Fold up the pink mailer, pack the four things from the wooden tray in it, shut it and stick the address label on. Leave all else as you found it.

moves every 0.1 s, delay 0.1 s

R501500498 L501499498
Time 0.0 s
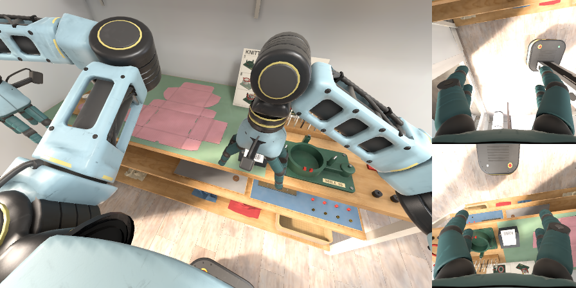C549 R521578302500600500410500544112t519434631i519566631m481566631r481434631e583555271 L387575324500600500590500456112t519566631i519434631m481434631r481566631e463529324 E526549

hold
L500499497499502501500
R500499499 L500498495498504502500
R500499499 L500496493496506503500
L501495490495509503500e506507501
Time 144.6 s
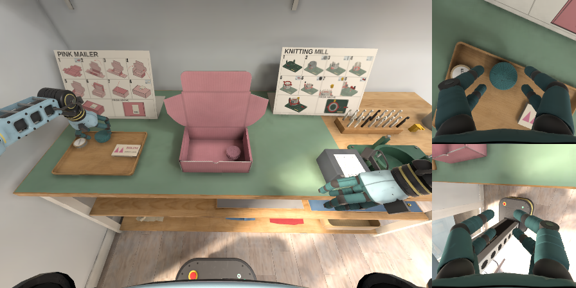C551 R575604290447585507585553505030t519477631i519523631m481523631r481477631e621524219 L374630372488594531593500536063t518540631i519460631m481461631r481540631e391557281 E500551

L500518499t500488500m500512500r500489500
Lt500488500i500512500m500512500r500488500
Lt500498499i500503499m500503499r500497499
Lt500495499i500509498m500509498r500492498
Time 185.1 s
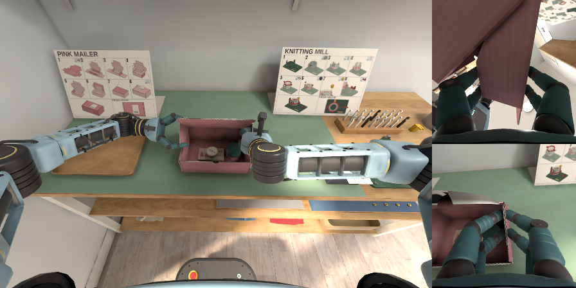C551 R529602343503555584600504494000t519494631i519508631m481511631r481498629e603562287 L473605348599508489513437577064t518541631i519461631m481461631r481541631e400568287 E500551

Rt500495500i500505500m500505500r500495500
Rt500493500i500505500m500505500r500491501
Rt500494500i500505500m500505500r500491501
Ri500502500m500501500r500493501
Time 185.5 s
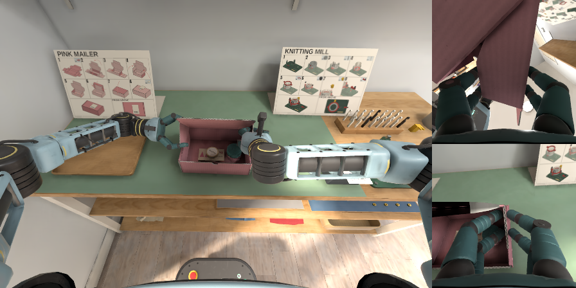C551 R529602343503555584600504494009t519488631i519513631m481517631r481492630e603562287 L473605348599508489514437577063t518541631i519461631m481462631r481541631e400568287 E500551

R500498498t500497500i500501500m500498500r500495501
R500493493
R500486487
R500478478499503498500
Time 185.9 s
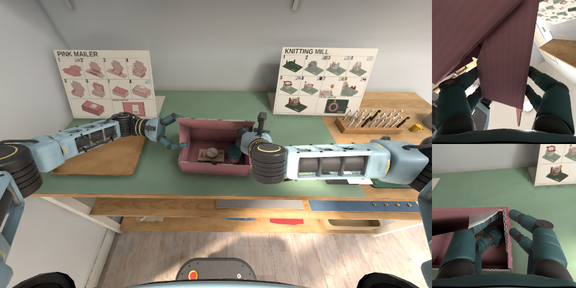C551 R529601342502555584600504495014t519485631i519515631m481516631r481486631e603562287 L473605348599508489514437577063t518541631i519461631m481462631r481541631e400568287 E500551

R501472471495505497500e494481509
R512466469481503496500e506467500
R525461471468499496500e520462487
R528457478463495499500e525464479 Le502500503
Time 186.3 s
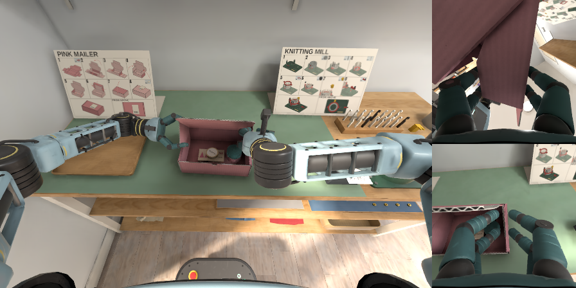C551 R531592333507564577600500491014t519485631i519515631m481515631r481485631e605553287 L474606347599508488514437577063t518541631i519461631m481462631r481541631e401568287 E500551

R521455486465494503500 Lm500513499r500481498
R506455498466495505500
R492459506467497504500
R473468508472499502500
